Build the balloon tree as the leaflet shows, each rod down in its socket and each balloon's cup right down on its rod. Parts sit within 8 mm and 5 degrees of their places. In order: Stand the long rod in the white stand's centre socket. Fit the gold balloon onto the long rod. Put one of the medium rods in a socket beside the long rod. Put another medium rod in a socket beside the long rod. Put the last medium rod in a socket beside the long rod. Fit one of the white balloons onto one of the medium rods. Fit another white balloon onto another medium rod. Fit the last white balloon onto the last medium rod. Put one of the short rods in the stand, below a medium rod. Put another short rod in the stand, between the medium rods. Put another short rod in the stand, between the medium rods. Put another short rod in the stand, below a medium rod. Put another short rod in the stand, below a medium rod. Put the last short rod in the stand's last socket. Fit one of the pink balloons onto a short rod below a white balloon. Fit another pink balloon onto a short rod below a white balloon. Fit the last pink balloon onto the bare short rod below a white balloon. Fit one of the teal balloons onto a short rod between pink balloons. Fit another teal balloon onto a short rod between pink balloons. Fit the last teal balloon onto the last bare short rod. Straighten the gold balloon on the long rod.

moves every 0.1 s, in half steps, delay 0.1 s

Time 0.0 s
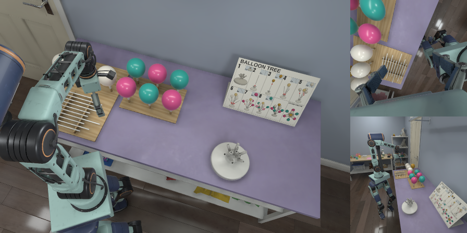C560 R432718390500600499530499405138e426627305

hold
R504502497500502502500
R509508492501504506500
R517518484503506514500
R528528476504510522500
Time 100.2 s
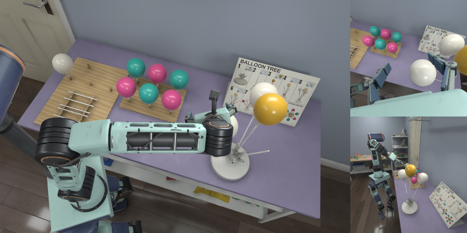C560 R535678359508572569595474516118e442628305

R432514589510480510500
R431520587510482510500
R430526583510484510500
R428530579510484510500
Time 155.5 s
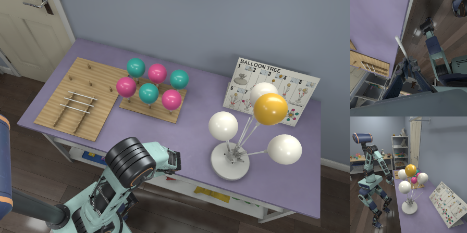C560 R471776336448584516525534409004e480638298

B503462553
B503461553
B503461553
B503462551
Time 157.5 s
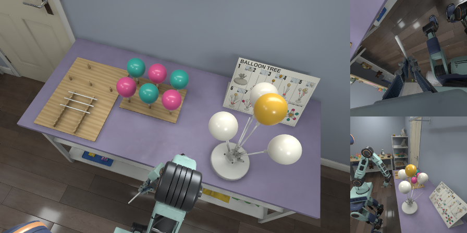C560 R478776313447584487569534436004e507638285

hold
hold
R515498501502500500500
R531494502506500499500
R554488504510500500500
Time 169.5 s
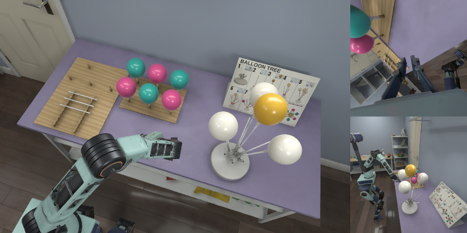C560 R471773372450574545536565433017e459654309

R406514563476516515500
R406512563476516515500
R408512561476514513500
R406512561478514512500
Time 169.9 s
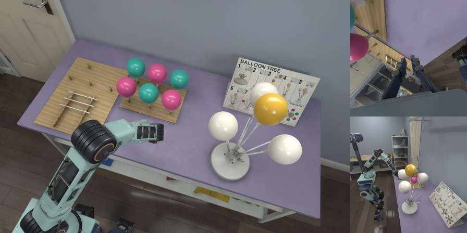C560 R451776386446576537521554419017e451655319

R407512557478516512500
R407510555478516512500
R403510555480516512500
R405510555480518510500
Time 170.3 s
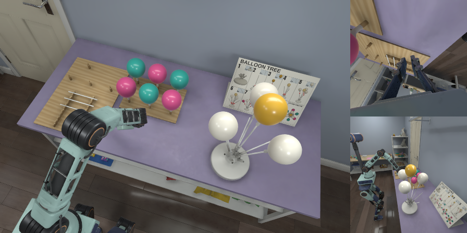C560 R431779399443577529507540409017e442658329

R404510551480518510500
R402510552480516510500
R402510552480516510500
R404510549482518510500
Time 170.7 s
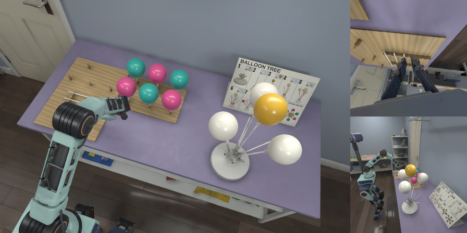C560 R409781411440577524492524403017e432662338

R399510548482518512500
R401508548482518512500e445530533
R415508543483516509500e448528528
R431506534487514507500e463522519
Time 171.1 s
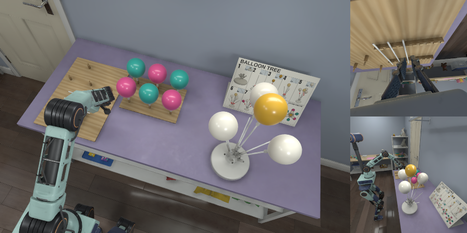C560 R388784422437575520479509403017e421668346

R456504523491510504500
R472502514494506503500
R487500507
hold
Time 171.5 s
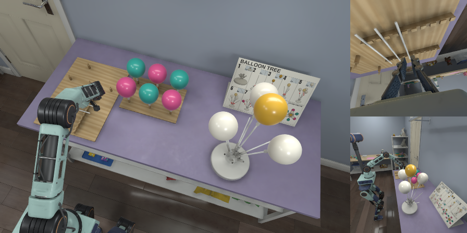C560 R377785427436575519471500404017e415672350

hold
hold
hold
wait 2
R502514500
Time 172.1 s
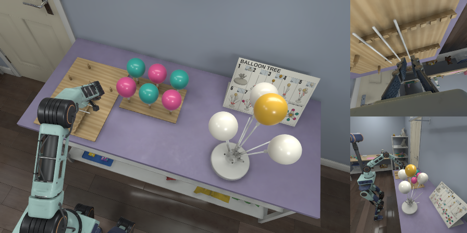C560 R376785427436574519471500404017e415672350

R502530500
R502538502
R502538502
R500534500
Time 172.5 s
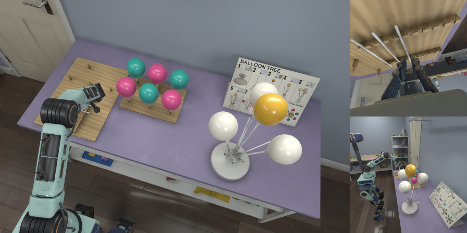C560 R376790427436574519471500404017e415676351

R500526500
R500514500500502498500
R500508500
hold
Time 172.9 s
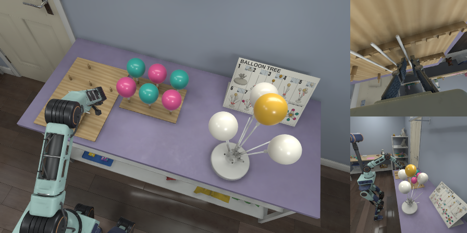C560 R377796427436575519471500404017e416680353

hold
R500500500500500500483
hold
hold
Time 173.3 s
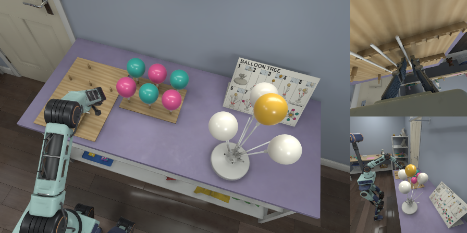C560 R376796427437575520470500405016e416680353

hold
hold
hold
R500496500
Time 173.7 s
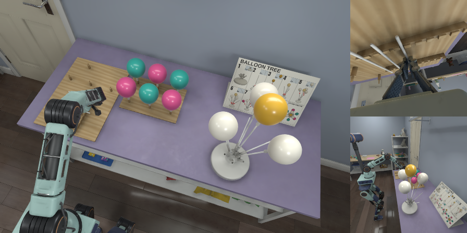C560 R376796427437575520470500405005e416680353

R500486500
R502470498
R505446493
R513426485500502498500
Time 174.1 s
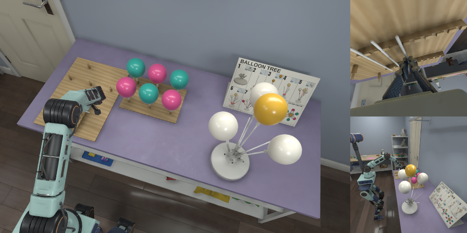C560 R377793427437575520470500405004e416677352

R526412468499504496500
R538410454499504494500
R547416446498506492500
R554426441497508493500
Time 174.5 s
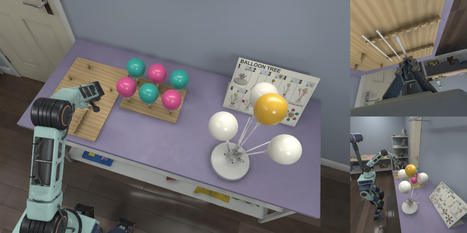C560 R382775421440577522467501406004e415661342

R559432436496508491500
R562434433496508489500
R564440433495510487500
R568444432495510485500
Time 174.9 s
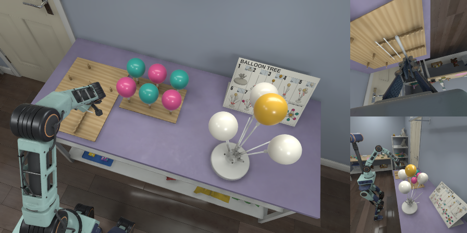C560 R394759407447581525460503408004e415645325

R570446431495510485500
R574448431495512483500
R576452430492514479500
R579456434492514477500
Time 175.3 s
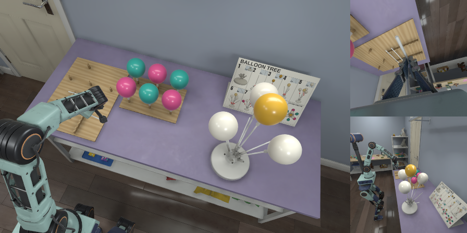C560 R408749394457586528454505412004e413634306

R581458435491516475500
R586462437488518472500
R589466442488518468500
R590470448488518468500
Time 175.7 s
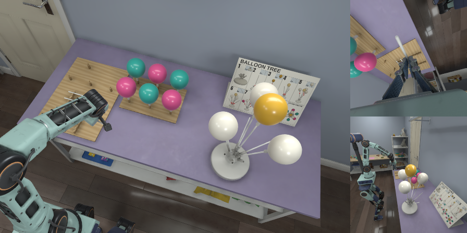C560 R427738378479594527444511418004e411629289

R587478455486520468500
R586482459485520466500
R585486467485518466500
R584492472485518466500
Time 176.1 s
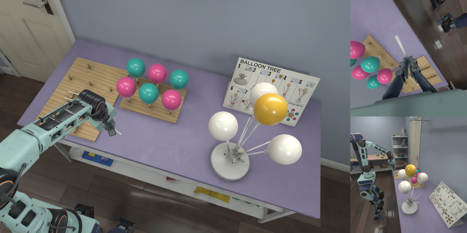C560 R446732367505598519436518425004e410627281

R587498475485520466500
R585500477485520466500
R588504481485520466500
R591508485483518467500
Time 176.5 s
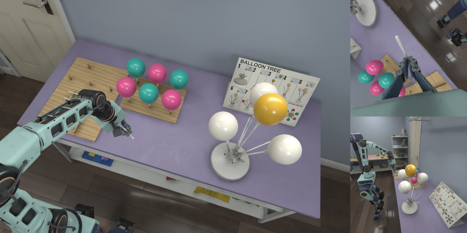C560 R464731361529595506431526432004e410628284

R595510488483518467500
R600514489483520467500
R600518491484520469500
R604522492484520469500e503538599
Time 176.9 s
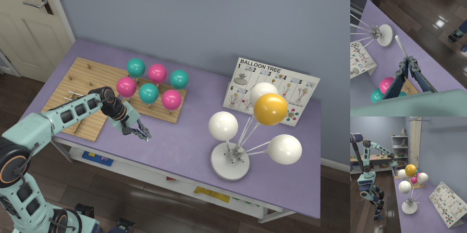C560 R484733358550586489429534439004e411631298

R607524494484518469500
R609528497484518469500
R611530497484518470500
R609530497484518472500
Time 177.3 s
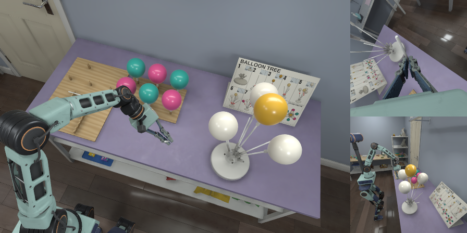C560 R507738356564571470428542445004e414641320

R611532497484518472500
R610536499485516474500
R610538499487514474500
R606538498487514476500
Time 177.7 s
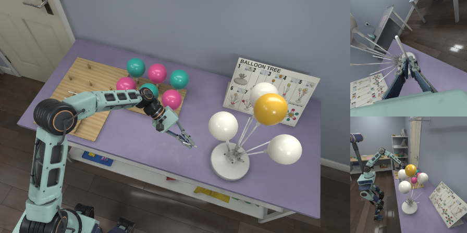C560 R530745355570553453429549450004e423661340

R595534496488512480500e567604540
R579530497491510483500
R553520498496506489500
R533514500497502493500
